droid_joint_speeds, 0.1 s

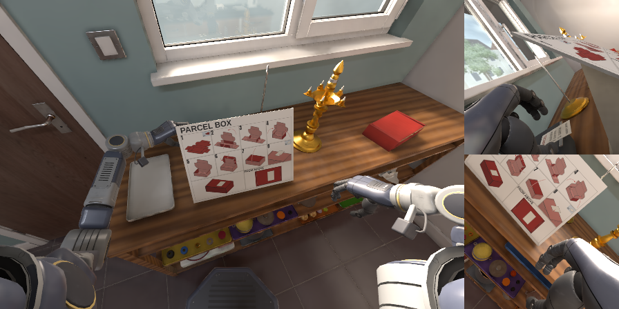R joints -66 -53 101 125 80 -85 -27, 319 -332 153, 0 0 -100, 86 50 0, 42, tips 15 18 124, 23 75 126, 6 75 125, -10 40 66, -22 39 59. L joints 47 41 -46 66 106 -63 -78, 607 179 141, 38 -58 -72, -40 60 -69, 42, tips 15 -18 124, 24 -75 125, 6 -75 125, -10 -40 66, -22 -39 60. Torso joints 596. Base. Head 0 50. Camera 109 0 632, 64 0 -77, 0 -100 0

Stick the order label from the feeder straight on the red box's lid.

[0.00, -0.01, 0.01, 0.00, 0.01, -0.01, 0.00, 0.56, 0.000, 0.000, 0.000, 0.000, 0.000, 0.000, 0.000, 0.000, 0.000, 0.000, 0.000, 0.000, 0.000, 0.000, 0.000, -0.01, 0.00, -0.01, -0.01, 0.01, 0.02, -0.01, 0.56, 0.000, 0.000, 0.000, 0.000, 0.000, 0.000, 0.000, 0.000, 0.000, 0.000, 0.000, 0.000, 0.000, 0.000, 0.000, -0.003, 0.000, 0.000, 0.00, 0.00, 0.00]
